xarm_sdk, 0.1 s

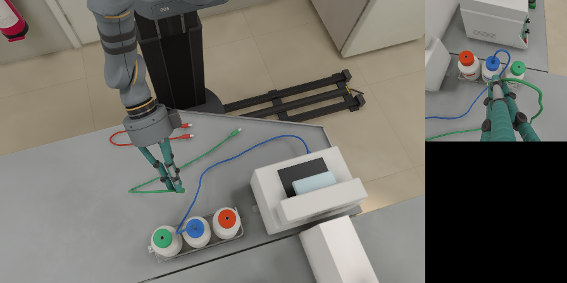R 614 -127 251, 69 10 -72, 62 -60 51, 11. Base. Camera 840 -95 1023, -37 11 -92, 30 95 -1
arm.set_servo_cartesian([614.4, -126.8, 251.4, 144.6, -28.5, 64.4])
arm.set_gripper_position(71)
base.move(0.0, 0.0, 0.0)

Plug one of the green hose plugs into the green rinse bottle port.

arm.set_servo_cartesian([646.6, -155.5, 248.3, 138.4, -17.3, 68.4])
arm.set_gripper_position(0)
